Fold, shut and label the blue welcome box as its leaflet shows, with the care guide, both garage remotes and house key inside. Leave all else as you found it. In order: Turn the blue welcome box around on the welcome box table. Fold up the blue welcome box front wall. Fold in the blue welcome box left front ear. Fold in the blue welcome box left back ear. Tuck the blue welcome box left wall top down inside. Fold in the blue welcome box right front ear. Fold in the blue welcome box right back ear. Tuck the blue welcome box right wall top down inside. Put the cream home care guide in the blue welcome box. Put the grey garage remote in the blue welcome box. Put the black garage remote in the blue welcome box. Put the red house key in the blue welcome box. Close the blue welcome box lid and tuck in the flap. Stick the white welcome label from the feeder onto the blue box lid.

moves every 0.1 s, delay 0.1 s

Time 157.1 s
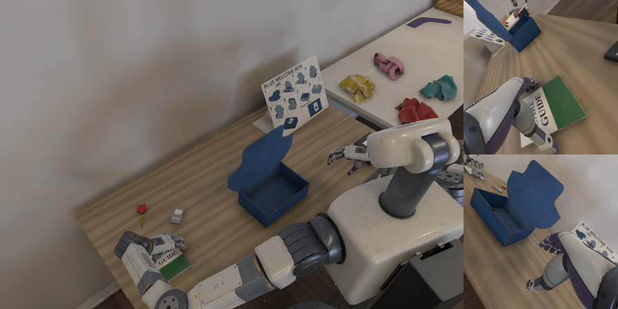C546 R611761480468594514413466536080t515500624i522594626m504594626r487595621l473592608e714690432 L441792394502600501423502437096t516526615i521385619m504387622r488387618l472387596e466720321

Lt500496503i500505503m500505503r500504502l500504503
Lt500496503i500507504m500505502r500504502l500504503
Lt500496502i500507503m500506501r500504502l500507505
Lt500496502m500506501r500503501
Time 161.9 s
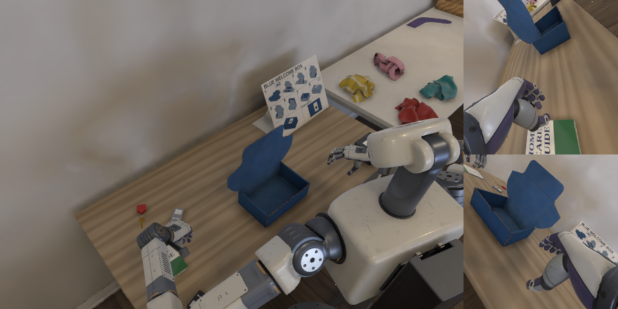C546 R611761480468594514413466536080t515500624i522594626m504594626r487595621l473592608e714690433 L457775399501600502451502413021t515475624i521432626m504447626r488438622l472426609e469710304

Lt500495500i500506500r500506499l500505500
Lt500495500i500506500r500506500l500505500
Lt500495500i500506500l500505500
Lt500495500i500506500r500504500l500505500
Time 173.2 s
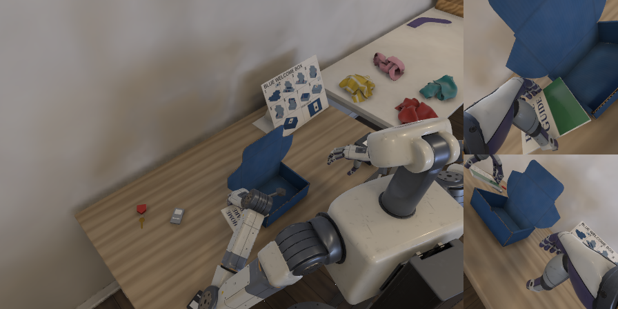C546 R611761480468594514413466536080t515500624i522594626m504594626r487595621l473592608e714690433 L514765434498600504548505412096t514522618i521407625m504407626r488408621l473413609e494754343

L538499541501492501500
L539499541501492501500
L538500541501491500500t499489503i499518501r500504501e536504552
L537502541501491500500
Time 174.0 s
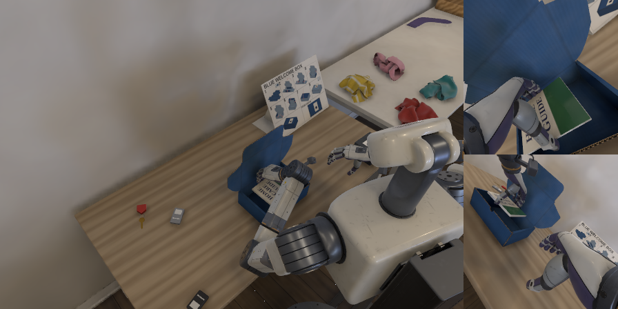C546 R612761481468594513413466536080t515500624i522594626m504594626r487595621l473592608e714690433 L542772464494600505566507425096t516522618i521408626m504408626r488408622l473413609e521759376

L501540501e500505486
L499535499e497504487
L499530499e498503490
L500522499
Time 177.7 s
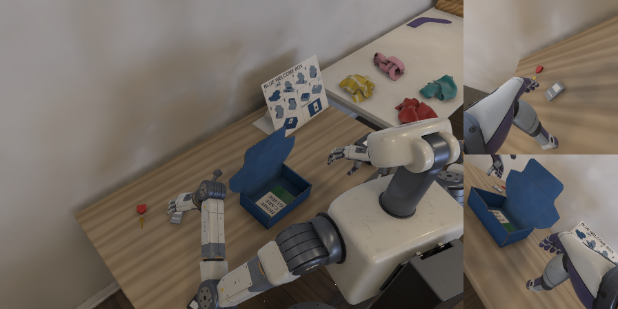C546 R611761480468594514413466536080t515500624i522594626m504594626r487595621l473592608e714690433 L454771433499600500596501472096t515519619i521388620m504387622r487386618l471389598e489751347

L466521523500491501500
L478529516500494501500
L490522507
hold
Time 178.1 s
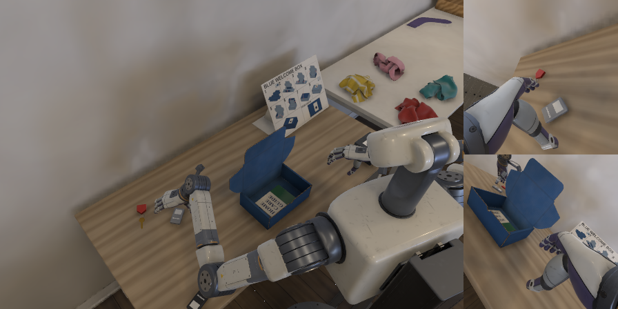C546 R611761481468594514413466536080t515500624i522594626m504594626r487595621l473592608e714690433 L443780440499600500598501482096t515519619i521388620m504387622r487386618l471389598e489750356

hold
L501500501
hold
L501507502t500496503i500504503m500505503r500506503l500505503e499500499
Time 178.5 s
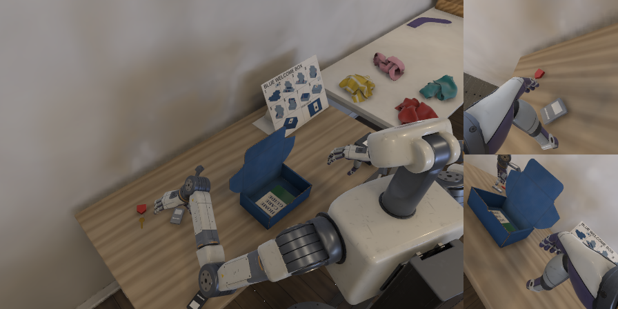C546 R611761480468594514413466536080t515500624i522594626m504594626r487595621l473592608e714690433 L443781440498600500598502482096t515519619i521388620m504387622r487386618l471389598e489750356

L502520503501500500500
L502525503t500495503i500507504m500506503l500505503
L501521501t500492503i500508503m500506501r500505501l500504503
L500513500i500507502m500506500r500504501
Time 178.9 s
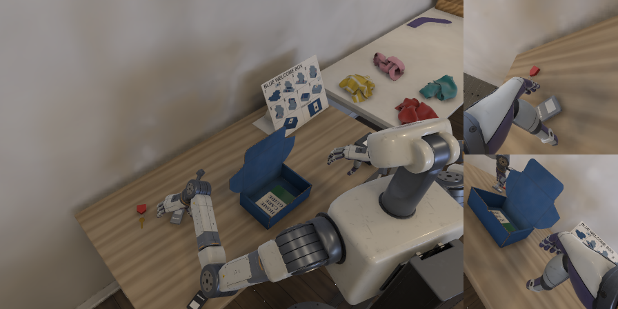C546 R611761480468594514413466536080t515500624i522594626m504594626r487595621l473592608e714690433 L444789441498600501598502481096t515514622i521394624m504393625r487393621l471395601e491751356

L500507500t500494502i500503501m500504500r500506501
L500503500i500506501m500506501r500506500l501502501
Lt500494501i500506500m500506501
Li500505500m500506500r500504500
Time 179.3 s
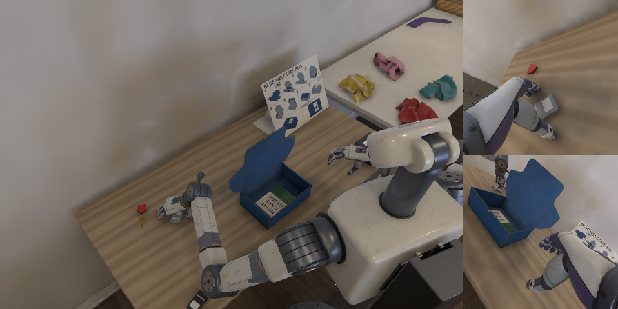C546 R611761480468594514413466536080t515500624i522594626m504594626r487595621l473592608e714690433 L444791441498600501598502482091t515507624i521402626m504401626r488401621l472398603e491752356

Lt500496500i500503500m500505500r500505500
Lt500497500i500504500m500505500r500505500
Lt500497500m500505500r500505500
Lt500496500i500504500m500505500r500505500l500496498
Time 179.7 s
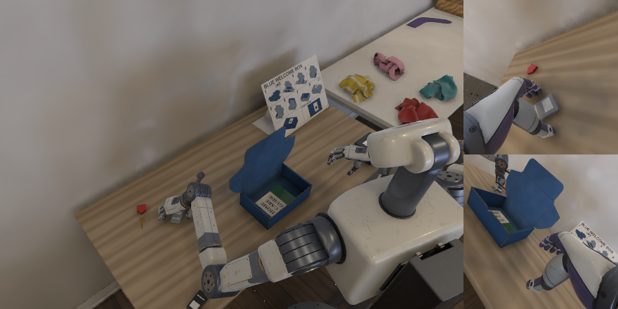C546 R611761480468594514413466536080t515500624i522594626m504594626r487595621l473592608e714690433 L444791441498600501598502482080t515502625i521408626m504407625r488406621l472398603e491752356

Li500504500m500505500r500505500
Lt500497500i500504500m500505500r500505500
Lt500497500i500504500m500505500r500505500
Lt500497500i500504500m500505500r500505500
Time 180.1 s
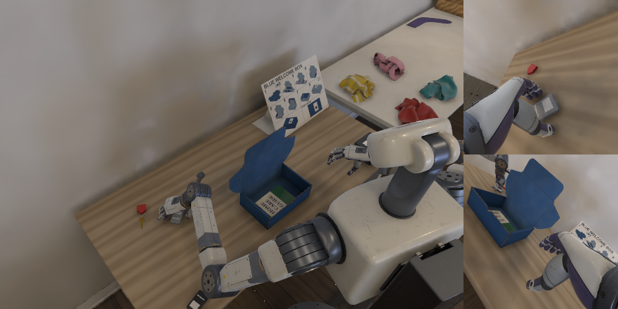C546 R611761480468594514413466536080t515500624i522594626m504594626r487595621l473592608e714690433 L444791441498600501598502482071t515499625i521412626m504413625r488412621l472394601e491752356

Lt500497500i500504500m500505500r500505500
Lt500497500i500504500m500505500r500505500
Lt500497500i500504500m500505500r500505500
Lt500497500i500504500m500505500r500505500
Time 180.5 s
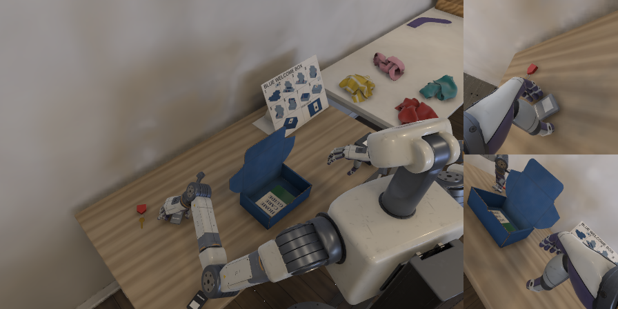C546 R611761480468594514413466536080t515500624i522594626m504594626r487595621l473592608e714690433 L444791441498600501598502482063t515496625i521417626m504419625r488418621l472394601e491752356

Lt500496500i500505500m500505500r500505500
Li500505500m500505500r500505500
Lt500496500i500505500m500505500r500505500
L500501500t500496500i500506500m499505500r500505500
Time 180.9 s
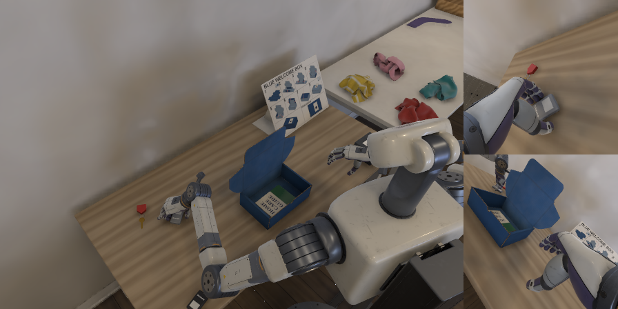C546 R611761480468594514413466536080t515500624i522594626m504594626r487595621l473592608e714690433 L444791441498600501598502482054t515493625i521423626m505426625r488424621l472394601e491752356

Lt500496500i500506500m499505500r500505500
Lt500496500i500506500m500505500r500505500
Lt500496500i500506500m500505500r500505500
Lt500495500i500506500m500505500r500505500
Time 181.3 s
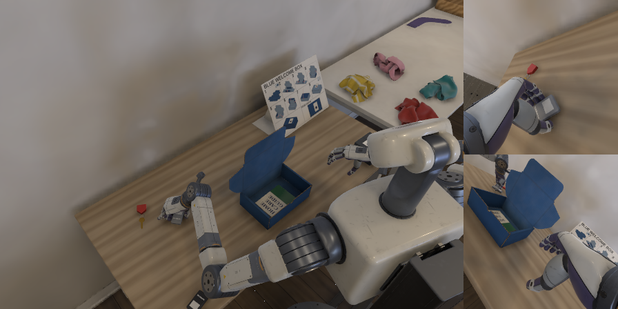C546 R611761480468594514413466536080t515500624i522594626m504594626r487595621l473592608e714690433 L444791441498600501598502482044t515490625i521430626m504432625r488431621l472394601e491752356

Li500506500m500505500r500505500
Lt500495500i500506500m500506500r500505500
Lt500499500m500501500r500505500
Lt500493500i500503499m500501499r500505500l500501501
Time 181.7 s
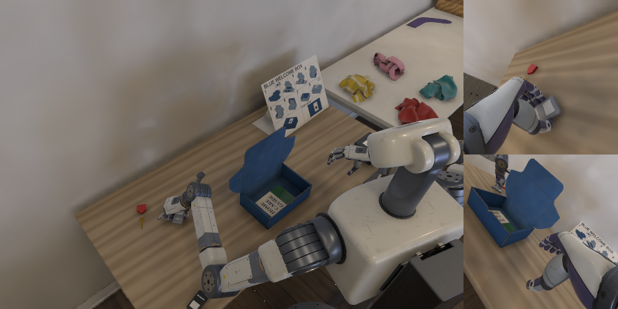C546 R611761480468594514413466536080t515500624i522594626m504594626r487595621l473592608e714690433 L444791441498600501598502482039t515490625i521436626m504436626r488436622l472394601e491752356

Lt500485498i500506497m500502498r500501500
Lt501479497i500508497m500504498r500502499l500502501
Ll500501500
Li500510497m501506498r500503499l500499500
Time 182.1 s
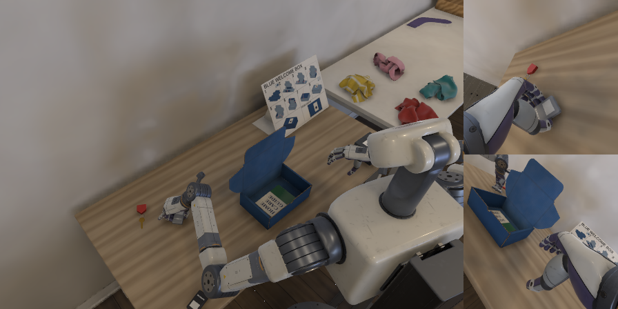C546 R611761480468594514413466536080t515500624i522594626m504594626r487595621l473592608e714690433 L444791441498600501598502481037t516488624i521435625m504436625r488436622l472396602e491752356

Lt500481497l499498499
L500493500l500498499
L501476500500501500500
L507465496500507500500
L518466488500518500500
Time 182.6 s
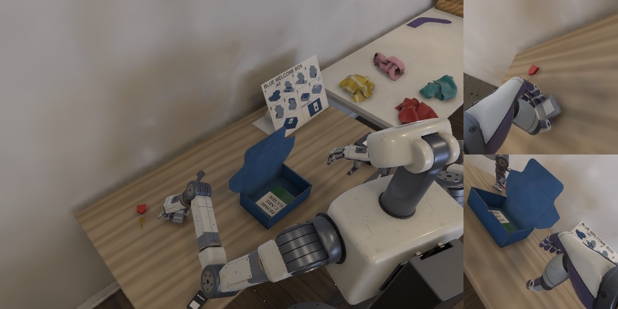C546 R611761480468594513413466536080t515500624i522594626m504594626r487595621l473592608e714690432 L444784441498600501598502480037t516488624i521436625m504436625r488437622l472394601e489751354

L527475481500526500500e487493457
L531484478500531500500e487489450
L533489477500533500500e488486449
L533491478500533500500e488482451
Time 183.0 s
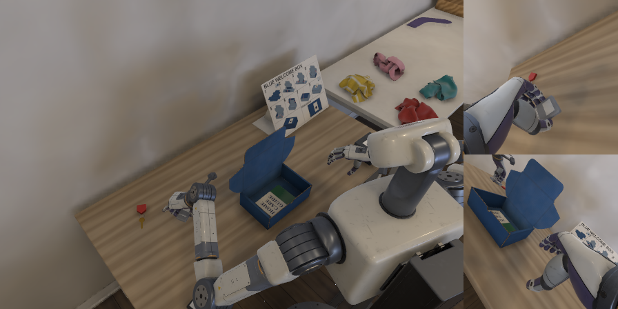C546 R611761480468594514413465536080t515500624i522594626m504594626r487595621l473592608e714690433 L455775433498600501583502445037t516488624i521436625m504436625r488437622l472394601e484747335

L534491478500533499500
L534491478500533499500
L533491478501533499500
L534491479501533499500
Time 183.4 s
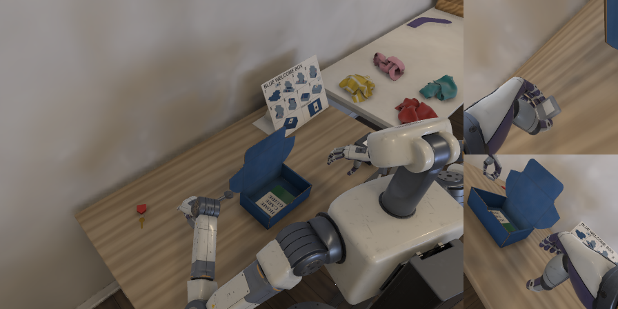C546 R611761480468594514413465536080t515500624i522594626m504594626r487595621l473592608e714690433 L470771424499600502549502413037t516488624i521436625m504436625r488437622l472394601e479736317

L535491481500532499500
L537492485500532499500
L541492491500533500500
L545492500500533500500t499481498i499510498m500505499
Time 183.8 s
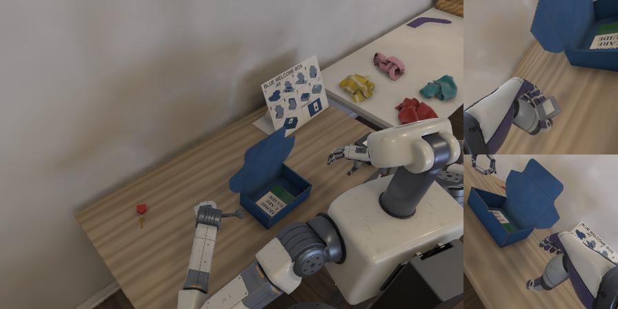C546 R611761480468594514413465536080t515500624i522594626m504594626r487595621l473592608e714690433 L485768416500600502504502400037t516488624i521436625m504436625r488437622l472394601e473723310

L548493510500530499500
L548495521500526499500
L546497531500521499500
L544498538500516499500e512542556
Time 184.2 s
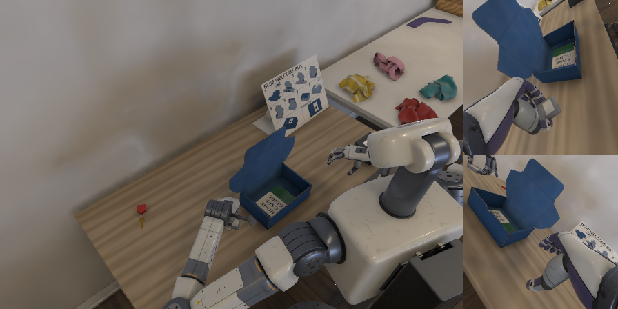C546 R611761480468594514413466536080t515500624i522594626m504594626r487595621l473592608e714690433 L505765421501600502464502407037t516488625i521436626m504436626r488436622l472394601e470727324

L542499541501513499500e518540559
L540499542501511500500
L540499542500511500500
L540500542500510500500
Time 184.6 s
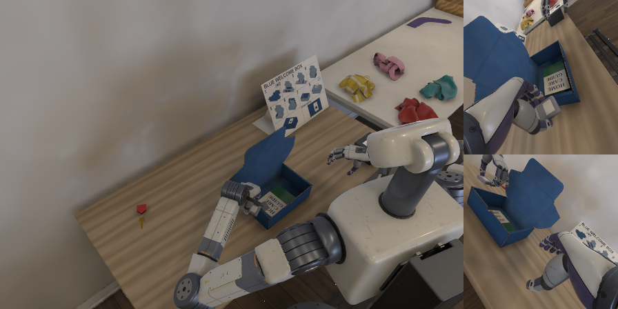C546 R611761480468594514413466536080t515500624i522594626m504594626r487595621l473592608e714690432 L522765439501600502447502415037t516488625i521436626m504436626r488436622l472394601e478741349

L540500542500510499500
L540499543501510500500
L540499542501511500500
L540500541501510500500
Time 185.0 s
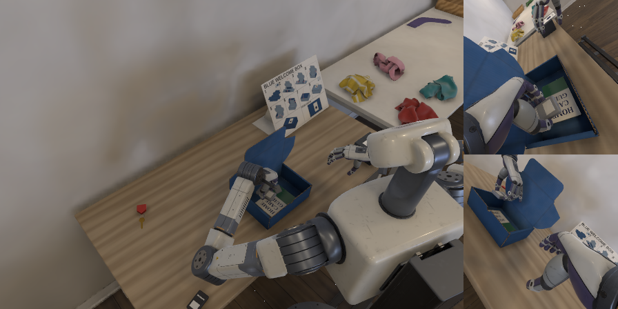C546 R611761480468594514413466536080t515500624i522594626m504594626r487595621l473592608e714690432 L539765456502600502435502424037t516488625i521436626m504436626r488436622l472394601e488744373

L536505538500509500500
L529516531500508500500
L520528521501505499500t498481497i500510497r501504499
L509536509501502499500
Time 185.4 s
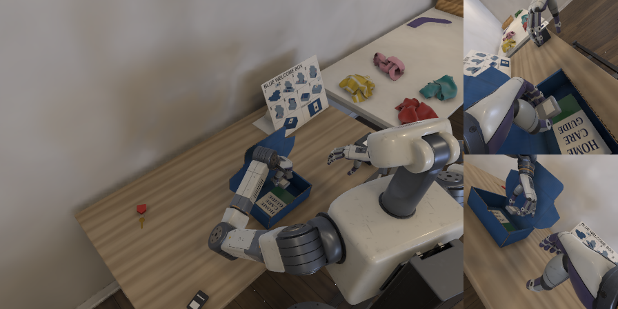C546 R611761481468594513413466536080t515500624i522594626m504594626r487595621l473592608e714690432 L553769471502600501425502434037t516488625i521436626m504436626r488436622l472394601e499744387

L501537501
L499534499
L499529499t501481497r500503499
L499527498l498501501
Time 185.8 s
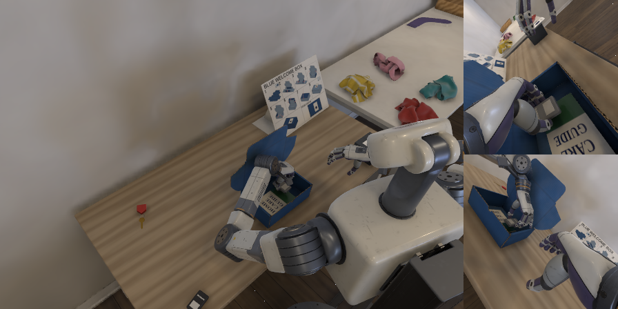C546 R611761480468594514413465536080t515500624i522594626m504594626r487595621l473592608e714690433 L555781473504600505425506434037t515488625i521436626m504436626r488436622l473385594e501748383

L498523498l499502502
Ll500502502
hold
Lr500503499l500502502
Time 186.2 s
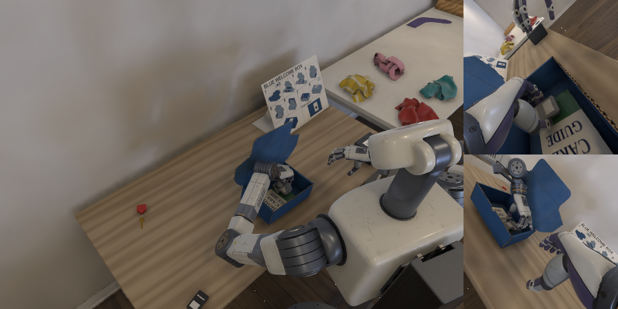C546 R611761480468594514413465536080t515500624i522594626m504594626r487595621l473592608e714690433 L554784472505600508425509434037t516487624i521435626m504435626r488436622l472380589e501749381

hold
L500514500l500502502
hold
hold
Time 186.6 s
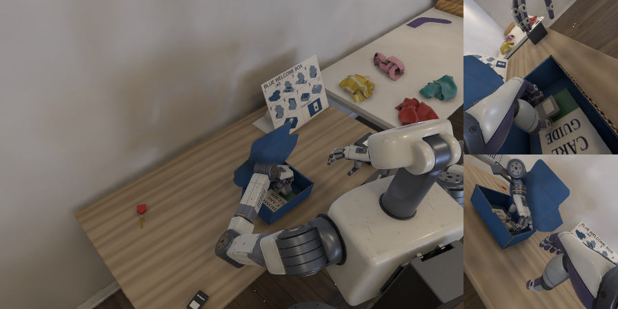C546 R611761480468594514413465536080t515500624i522594626m504594626r487595621l473592608e714690433 L555784473505600508425509434037t516487624i521435626m504435626r488436622l471377586e501749381

L498508498
L497504497l500502503
L496500497
L496497497
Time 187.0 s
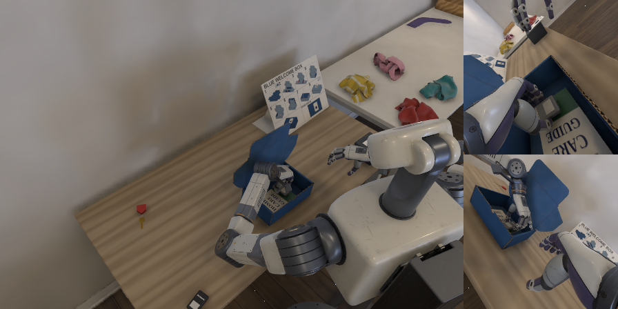C546 R611761480468594514413466536080t515500624i522594626m504594626r487595621l473592608e714690432 L554784472504600506425507434037t516487624i521435626m504435626r488436622l470377586e500748381

L495496495
L494496494
L493496493l500501501
L493496493l500501501
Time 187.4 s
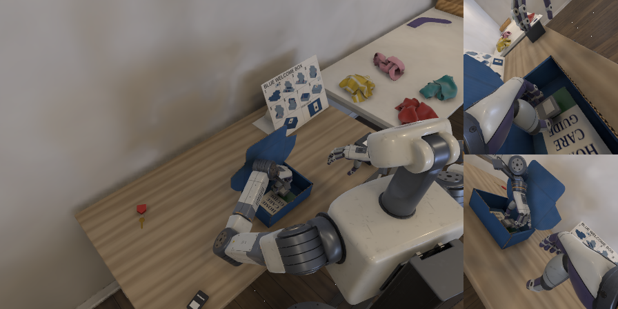C546 R611761481468594513413466536080t515500624i522594626m504594626r487595621l473592608e714690432 L552782470503600502425503434037t516487624i521435626m504435626r488436622l471380589e498747381

L495498495l500501501
L498499498l500501501
Ll500501501
hold
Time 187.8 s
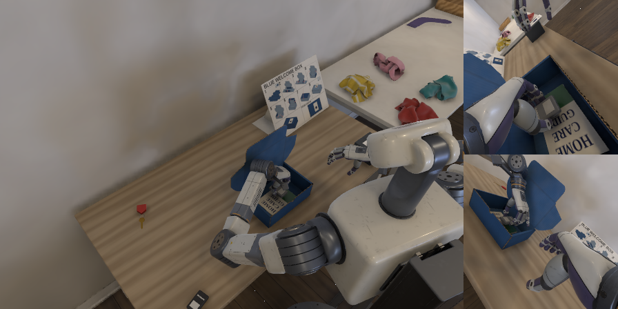C546 R611761480468594514413466536080t515500624i522594626m504594626r487595621l473592608e714690432 L550781468503600502425503434037t516487624i521435626m504435626r488436622l471382592e497747380

Ll500501501
L501502501
L503507504l500501501
L505510505
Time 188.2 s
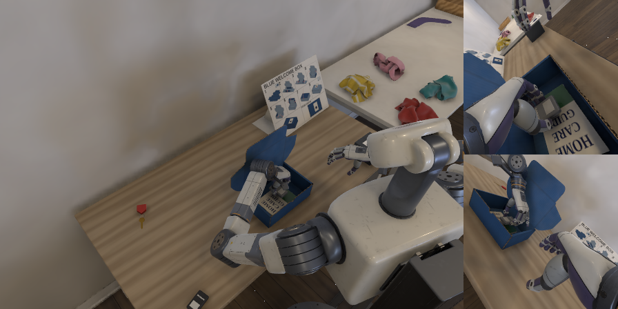C546 R611761480468594514413466536080t515500624i522594626m504594626r487595621l473592608e714690432 L551783469503600501425503434037t516487624i521435626m504435626r488436622l472384593e498747381

L505511505
L503510504
L502508502
L501505501
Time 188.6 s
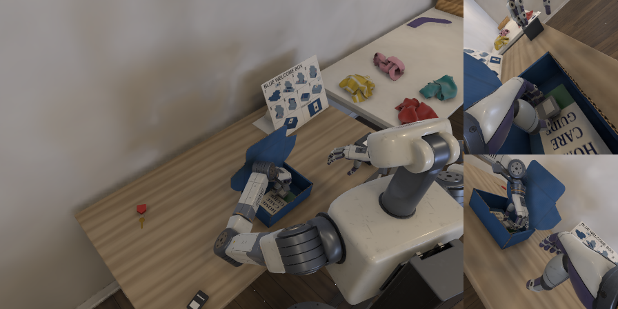C546 R611761480468594514413466536080t515500624i522594626m504594626r487595621l473592608e714690432 L552787471502600501425503434037t516487624i521435626m504435626r488436622l472384594e500748381

hold
L500501500
hold
hold
L500498500t500491499i500505498m500503499r500501500
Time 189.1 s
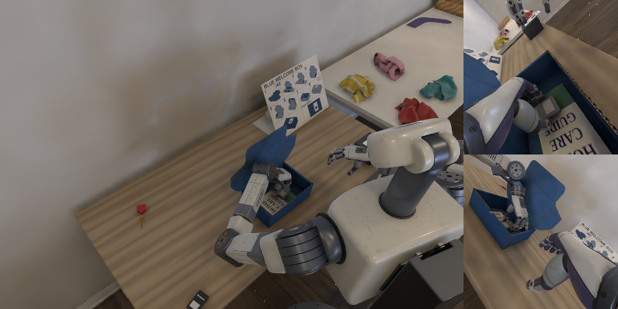C546 R611761480468594514413466536080t515500624i522594626m504594626r487595621l473592608e714690432 L553787471502600501425503434037t516487624i521435626m504435626r488436622l472384594e500748381

L500494500t501500500i500501500m500501500r500501500
L501482498t500502500i500498500m500498500r500498500l500498498
L502470495t500504500i500496500m500495500r500495500l499496496
L501458490500501500500t499509500i500485500m500488500r500484500l499494494
